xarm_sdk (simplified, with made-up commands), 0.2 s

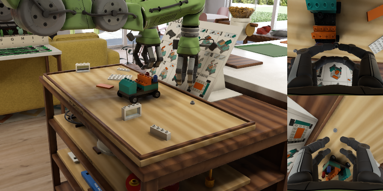R 650 -170 100, -1 0 -100, -78 -63 0, 26, tips 19 -21 146, 18 21 146, -18 21 146, -18 -21 147. L 597 -6 111, -2 1 -100, -6 100 1, 10, tips 18 14 131, 18 -12 130, -18 -6 129, -18 5 129. Base. Camera -14 -950 404, 50 80 -34, 85 -53 1
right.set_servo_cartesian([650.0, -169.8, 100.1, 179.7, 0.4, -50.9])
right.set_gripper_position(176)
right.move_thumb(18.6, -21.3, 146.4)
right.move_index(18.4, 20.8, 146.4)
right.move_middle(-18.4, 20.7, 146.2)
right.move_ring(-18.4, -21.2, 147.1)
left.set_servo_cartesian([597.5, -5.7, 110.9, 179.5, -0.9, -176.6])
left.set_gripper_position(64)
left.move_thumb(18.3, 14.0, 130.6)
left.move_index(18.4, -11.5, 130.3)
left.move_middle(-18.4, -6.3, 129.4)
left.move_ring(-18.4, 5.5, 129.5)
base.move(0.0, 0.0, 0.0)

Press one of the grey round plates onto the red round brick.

right.set_servo_cartesian([655.1, -181.4, 88.1, 180.2, 0.2, -45.0])
right.move_index(18.4, 21.1, 146.2)
right.move_middle(-18.4, 20.3, 146.3)
right.move_ring(-18.4, -21.3, 147.1)
left.set_servo_cartesian([610.6, -14.4, 104.9, 180.0, -0.1, -176.3])
left.set_gripper_position(0)
left.move_thumb(18.3, 8.2, 126.8)
left.move_index(18.4, -1.7, 124.9)
left.move_middle(-18.4, 1.0, 124.8)
left.move_ring(-18.4, -1.6, 124.8)
base.move(-0.2, 0.1, 0.0)
